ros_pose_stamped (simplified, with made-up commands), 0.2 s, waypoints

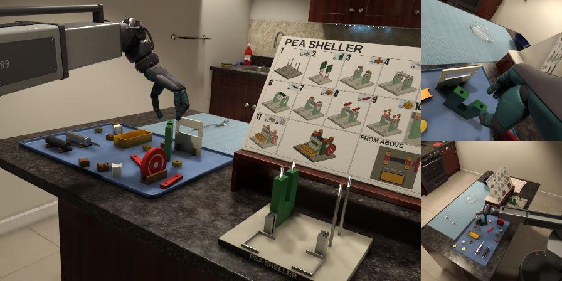R 718 271 138, 0 1 -100, 74 -67 0, 34, tips 15 23 122, 21 72 123, 4 72 123, -13 73 119, -27 74 108. Base. Camera 88 -548 381, 67 69 -29, 73 -68 7
pose: {position: {x: 0.7185, y: 0.2710, z: 0.1380}, orientation: {x: -0.914, y: -0.406, z: -0.002, w: 0.002}}
gripper: {position: 0.0338}
thumb: {thumb_x: 0.0151, thumb_y: 0.0230, thumb_z: 0.1218}
index: {index_x: 0.0214, index_y: 0.0716, index_z: 0.1232}
middle: {middle_x: 0.0038, middle_y: 0.0720, middle_z: 0.1231}
ring: {ring_x: -0.0126, ring_y: 0.0727, ring_z: 0.1193}
little: {little_x: -0.0272, little_y: 0.0742, little_z: 0.1077}
base: {forward: 0.0000, left: 0.0000, turn_left: 0.000}

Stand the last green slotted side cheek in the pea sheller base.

pose: {position: {x: 0.7185, y: 0.2710, z: 0.1180}, orientation: {x: -0.916, y: -0.401, z: -0.004, w: 0.001}}
gripper: {position: 0.0339}
thumb: {thumb_x: 0.0147, thumb_y: 0.0230, thumb_z: 0.1225}
index: {index_x: 0.0213, index_y: 0.0723, index_z: 0.1231}
middle: {middle_x: 0.0036, middle_y: 0.0722, middle_z: 0.1232}
ring: {ring_x: -0.0126, ring_y: 0.0740, ring_z: 0.1193}
little: {little_x: -0.0271, little_y: 0.0742, little_z: 0.1080}
